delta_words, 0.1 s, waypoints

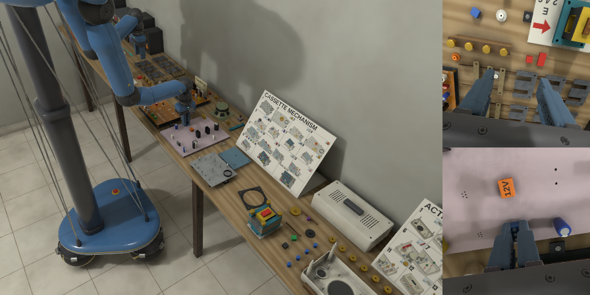R -136 1052 1402, 0 100 0, -81 0 -59, 11. L -426 887 1816, 0 100 0, -57 0 82, 60. Base. Camera 1068, 3 65 76, 100 -4 0

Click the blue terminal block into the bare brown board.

R left 3 up 32 tipaway 0 close 11 L near 1 tipaway 0 B500500500
